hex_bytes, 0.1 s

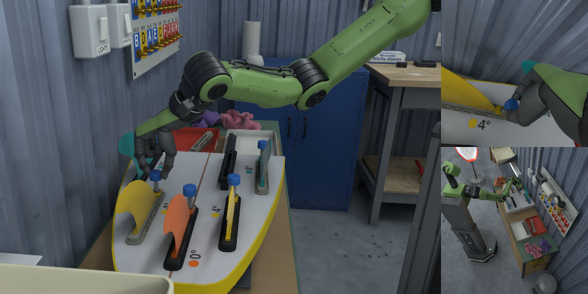R -123 327 703, 0 100 0, -92 0 38, 10, tips 16 30 124, 16 66 125, 7 44 69, -10 41 61. Base. Camera 485, 0 36 93, 100 -1 0

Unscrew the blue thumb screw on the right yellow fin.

800800800800800800FFF80080080080D7F97FC8007FF80D800800800800800800
